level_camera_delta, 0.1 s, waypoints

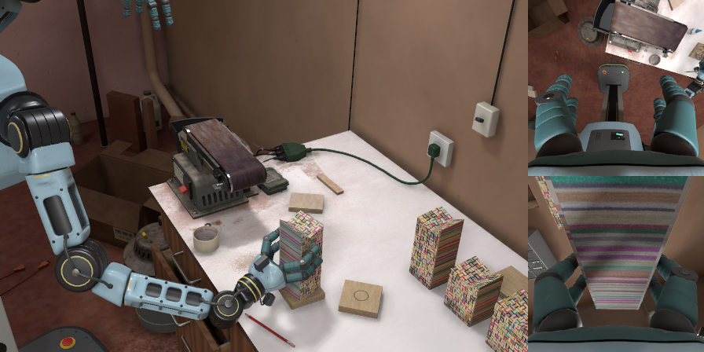R 70 882 1069, 71 -21 67, -68 0 73, 86, tips 19 -50 131, 19 52 132, -19 52 132, -19 -48 132. L -289 497 1484, 0 100 0, 68 0 -73, 112, tips 19 66 131, 19 -66 131, -19 -66 131, -19 66 131. Camera 1762, -1 55 84, 100 1 0

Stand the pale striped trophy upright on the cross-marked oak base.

R491500492500500500526t500485500i500515499m500516499r500481499 L501500500500500500500
